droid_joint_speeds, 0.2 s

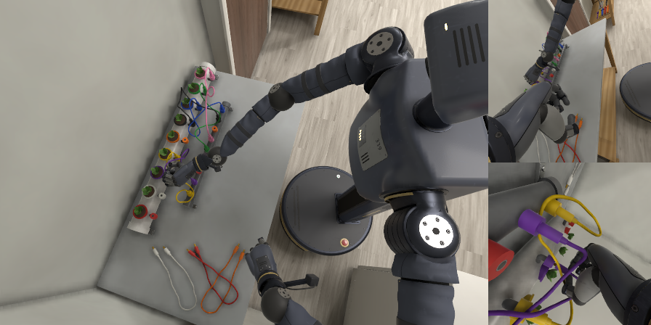R joints 49 5 -73 45 -69 -22 42, 763 -16 140, 95 -27 -17, 27 96 0, 1, tips 17 34 107, 19 55 108, 6 44 74, -10 40 66, -21 39 59. L joints 92 85 -113 123 105 -43 -46, 378 279 221, 0 0 -100, -35 94 0, 10, tips 18 -29 107, 18 -65 108, 6 -43 74, -10 -41 66, -21 -39 60. Torso joints 780. Base. Camera 396 277 1106, 6 -33 -94, -100 -3 -5

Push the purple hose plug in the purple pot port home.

[0.00, 0.00, 0.00, 0.00, 0.00, 0.00, 0.00, 0.99, 0.000, 0.000, 0.000, 0.006, -0.013, -0.001, 0.000, 0.000, 0.000, 0.000, 0.000, 0.000, 0.000, 0.000, 0.000, 0.00, 0.00, 0.00, 0.00, 0.00, 0.00, 0.00, 0.89, 0.000, 0.000, 0.000, 0.000, 0.000, 0.000, 0.000, 0.000, 0.000, 0.000, 0.000, 0.000, 0.000, 0.000, 0.000, 0.000, 0.000, 0.000, 0.00]
